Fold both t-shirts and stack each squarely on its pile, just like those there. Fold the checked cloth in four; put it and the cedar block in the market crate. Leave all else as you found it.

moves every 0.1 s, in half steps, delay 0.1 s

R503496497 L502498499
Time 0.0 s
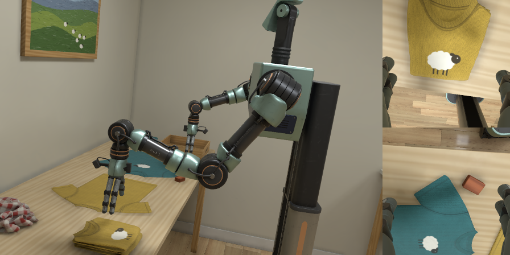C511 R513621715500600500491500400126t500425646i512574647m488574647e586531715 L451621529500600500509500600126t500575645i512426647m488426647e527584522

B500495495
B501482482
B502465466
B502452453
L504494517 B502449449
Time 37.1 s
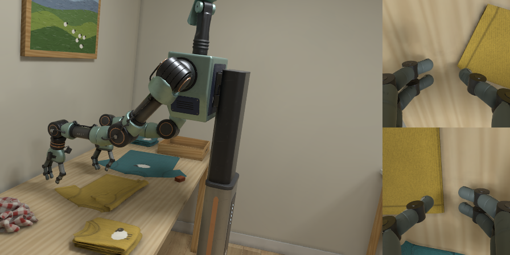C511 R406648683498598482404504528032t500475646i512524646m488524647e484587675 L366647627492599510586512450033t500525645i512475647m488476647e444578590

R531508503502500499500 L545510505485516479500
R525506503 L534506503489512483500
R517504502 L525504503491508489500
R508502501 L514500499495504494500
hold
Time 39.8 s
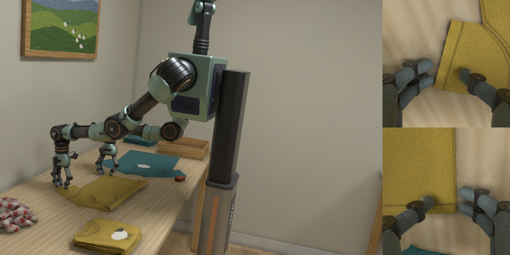C511 R410653683499599484404504528032t500475646i512524646m488524647e488589674 L375654628507600499580494441033t500525645i512476647m488476647e439572594

R502504499 L503504500
R502504499 L504504499
R503506497 L503504497
R503506497 L503506497
L503506497
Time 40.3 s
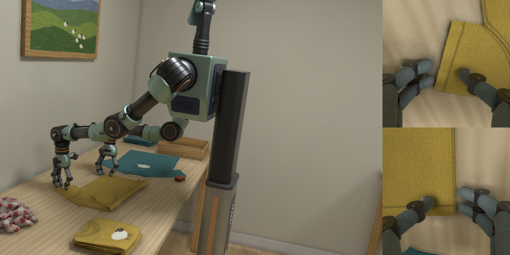C511 R410654683499599485404503528031t500475646i512524646m488523646e488589674 L374655629507600499580494441032t500525645i512476647m488477646e438571595

R503506497 Lm500499500
L505506496
Rm500502501 Lm500498501
Rm500502502 Lm500497501
Rm500503502
hold
R506506498t500502500i500499500m500501501 Lt500498500i500501500m500499501
R507506497t500506498i500496499m500497500 L508506494t500494498i500504499m500503500
R509504495t500512497i500491498m500493499 L511506494t500488496i500509497m500508498
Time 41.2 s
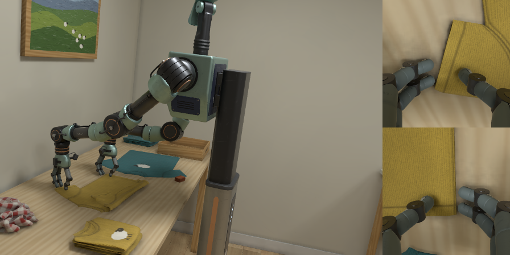C511 R410654683498599485404503528030t500476645i512523646m488523646e488589674 L374655629506600500580495441030t500524645i512476646m488478646e438571595

R512504496500500500500t500517494i500486496m500487497 L512504493500500500500t500481493i500515496m500514496
R512504496t500515494i500488496m500487496 L512504493t500484494i500513496m500514496
R510502497t500513495i500489497m500487497 Lt500484493i500514496m500515496
R507500497i500492498 L506500495t500489496i500511497
R506502498t500502501i500496500m500496500 L507502497t500495499i500506499m500507499
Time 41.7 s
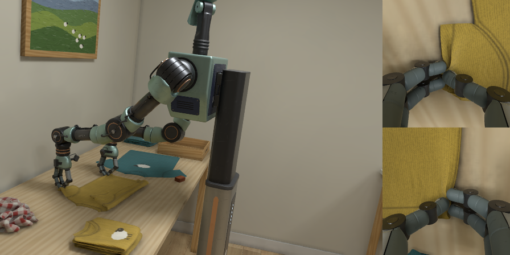C511 R412655683498599485404502528000t500496639i512508642m488508642e490590673 L376656628506600500580495440000t500503638i512493642m488492642e441574594

R506504498t500496503i500501502m500501501 L507504497t500497500i500503500m500506499
R507506497t500495504i500503503m500502502 L509506495t500499501i500502500m500505499
R509506495t500499502i500501501m500500501 L511506494t500498501i500503500m500506499
R512506496t500502500i500498500m500499501 L512506493m500505499
R513506494t500507497i500493497m500494499 L514506491t500493498i500507498m500509497
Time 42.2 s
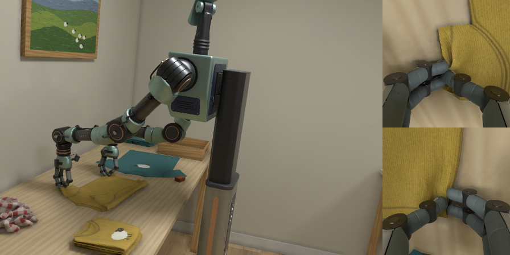C511 R413655683498599485404502528000t500494642i512508644m488508643e491590673 L376656627505600500580496440000t500503640i512495643m488492644e442575593

R515506493t500509496i500492497m500492498 L514506491
R513506494t500515492i500487494m500487495 L514506491t500488493i500511495m500514494
R515506496t500516491i500487494m500487495 L514506491t500487493i500511495m500516494
R513506497i500487494m500487495 L512506493t500487493i500511495
Rt500513493m500486495 Li500512495m500512495
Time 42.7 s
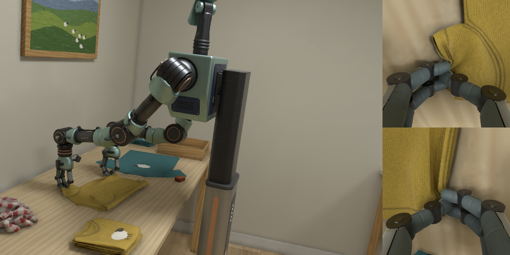C511 R414655682497599485404502528000t500500640i512501642m488506643e493591672 L378656626506600500580495441000t500499639i512497643m488499642e444577593

Rm500485494 Lt500488493i500513494
Ri500490496
Rt500512493i500489495m500485493 Lt500487493m500511495
Li500513494
Rm500484493
Lt500487492i500514493m500512494
hold
Lt500486492
Rt500513492i500489494 Li500514493
hold
Lt500486491i500515493
Lm500513493
hold
Li500515492
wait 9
R509506498
R509504498 L506502498
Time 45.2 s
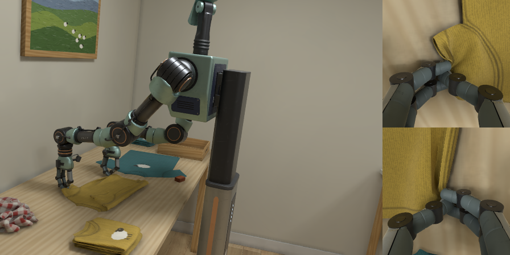C511 R415655682498599485404502528000t500501640i512501643m488505644e493591671 L379656626506600500580495441000t500498641i512498644m488500643e445577593

R507500499496500498500 L507496497
R507494499494500499500 L509488495
R507488499494500499500i500488494 L510480497
R506484498496500501500m500485492 L509476498t500486491m500512494
R504484499494500502500t500509496i500492497m500489495 L509476498
